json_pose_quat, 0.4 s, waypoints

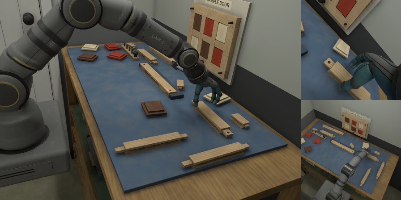R 640 -29 55, 4 0 -100, 100 -2 4, 55, tips 13 4 105, 18 71 106, 3 71 105. Base. Camera 150 -642 482, 36 79 -49, 92 -39 6
{"arm": {"position": [0.640, -0.029, 0.055], "rotation": [0.012, 0.715, 0.699, 0.013], "gripper": 0.055, "thumb": [0.013, 0.004, 0.105], "index": [0.018, 0.071, 0.106], "middle": [0.003, 0.071, 0.105]}, "base": [0.000, 0.000, 0.000]}

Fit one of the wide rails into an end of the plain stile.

{"arm": {"position": [0.640, -0.030, 0.052], "gripper": 0.051, "thumb": [0.013, 0.009, 0.105], "index": [0.018, 0.069, 0.105], "middle": [0.003, 0.069, 0.105]}}
